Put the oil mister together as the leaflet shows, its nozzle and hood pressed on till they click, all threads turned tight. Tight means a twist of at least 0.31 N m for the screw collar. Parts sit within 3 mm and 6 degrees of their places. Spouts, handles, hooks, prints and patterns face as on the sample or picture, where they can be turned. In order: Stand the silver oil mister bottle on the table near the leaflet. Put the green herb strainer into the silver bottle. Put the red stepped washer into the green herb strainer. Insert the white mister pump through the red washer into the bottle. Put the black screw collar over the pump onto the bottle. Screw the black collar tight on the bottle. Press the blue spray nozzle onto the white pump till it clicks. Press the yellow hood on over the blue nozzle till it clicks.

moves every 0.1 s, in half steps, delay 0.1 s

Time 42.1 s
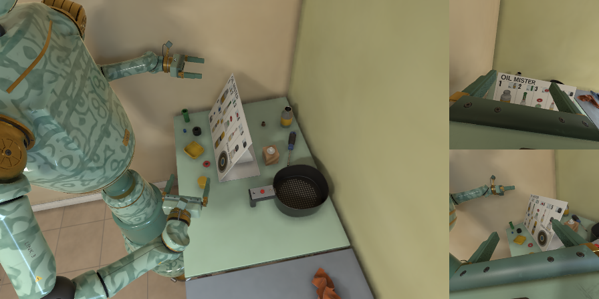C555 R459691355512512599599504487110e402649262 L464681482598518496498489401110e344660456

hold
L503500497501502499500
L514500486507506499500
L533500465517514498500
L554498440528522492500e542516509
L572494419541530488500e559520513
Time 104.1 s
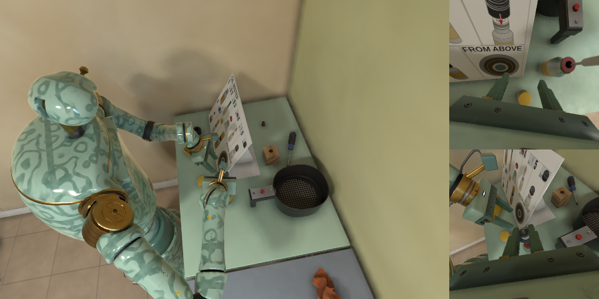C555 R483716371506564577600500493019e473681257 L473739395541591489487494401060e399725436

R499522498
R499534498
R500548500
R500558500
R498552501
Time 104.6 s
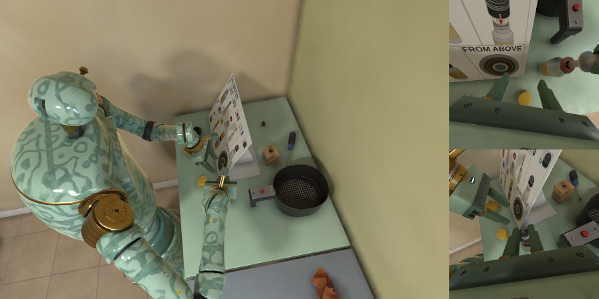C555 R483726371505564577600500493019e472684258 L473739395541591489487494401060e399725436

R497542499
R499530498
R500520500
hold
R499508498498500501500
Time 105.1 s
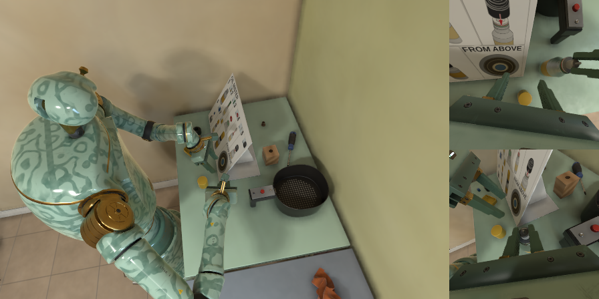C555 R483735371506564577600500493019e471689258 L473739395541591489487494401060e399725436

hold
hold
R499504498
R499500498498500501536
hold
R500496500
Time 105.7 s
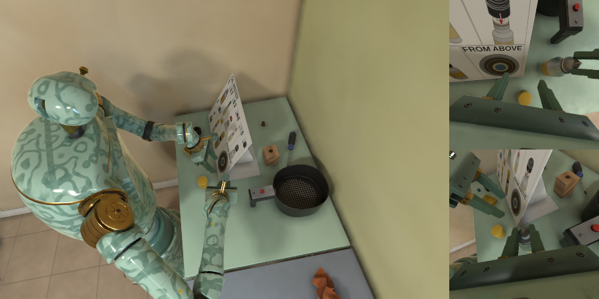C555 R483735371505564577600500493036e471689258 L473739395541591489487494401060e399726436

hold
hold
hold
R499490496 L493504516501494502500
R498476490 L486508536500490504503
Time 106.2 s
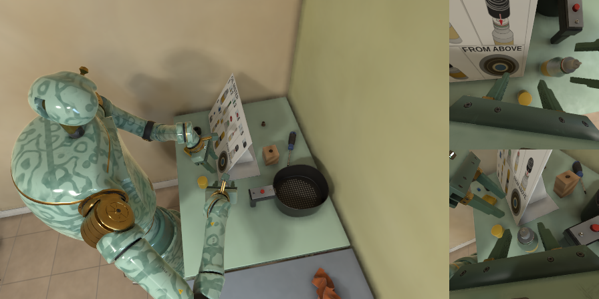C555 R483734371505564576600500493055e471688258 L473739395541591489487494401060e399725436

R498460479 L476514559497482510500
R502456467502500499500 L468522582497476514500e467504530
R512476450504500500500 L463526592498472518500e460504535
R522502435508500499500 L461526597498470518500e462498541
R525516432510502498500 L460526600498470518500e459494544
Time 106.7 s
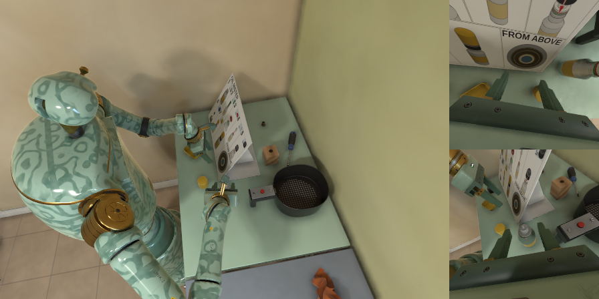C555 R484726365505563577600500493055e468680251 L467743410534594494503492400063e391726444

R524520441510502498500 L458526600498470518504e462490545
R518516458506500500500 L459526598498468518500e464486544
R512510471504502500500 L460526600497468519500e465484542
R507504486 L459524598497470519500e468482539
R500502496 L458524596498470518503e472482537
